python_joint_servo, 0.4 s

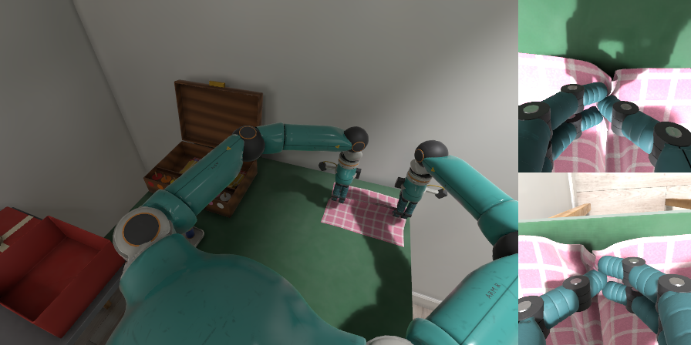R joints 116 59 -80 73 -83 87 31, 632 -219 818, 0 0 -100, -99 -15 0, 0, tips 0 -7 142, 12 3 144, -12 5 144. L joints 127 27 -88 58 -78 85 66, 603 -31 818, 0 1 -100, 99 14 1, 0, tips 0 3 145, 12 -6 146, -12 -8 147. Torso joints 335. Base. Camera -35 -114 1479, 62 39 -68, 51 -86 -3
right.servo_j([2.021, 1.033, -1.391, 1.270, -1.453, 1.519, 0.539])
right.gripper.move(0.000)
right.move_thumb(0.000, -0.007, 0.142)
right.move_index(0.012, 0.003, 0.144)
right.move_middle(-0.012, 0.005, 0.144)
left.servo_j([2.217, 0.475, -1.532, 1.014, -1.358, 1.476, 1.144])
left.gripper.move(0.000)
left.move_thumb(0.000, 0.003, 0.145)
left.move_index(0.012, -0.006, 0.146)
left.move_middle(-0.012, -0.008, 0.147)
torso.move(0.335)
base.move(0.000, 0.000, 0.000)

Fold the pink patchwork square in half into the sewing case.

right.servo_j([2.077, 1.041, -1.369, 1.240, -1.423, 1.594, 0.528])
right.move_thumb(0.000, 0.012, 0.131)
right.move_index(0.012, -0.013, 0.136)
right.move_middle(-0.012, -0.008, 0.137)
left.servo_j([2.266, 0.487, -1.510, 1.003, -1.333, 1.535, 1.136])
left.move_thumb(0.000, -0.024, 0.128)
left.move_index(0.012, 0.015, 0.135)
left.move_middle(-0.012, 0.014, 0.135)
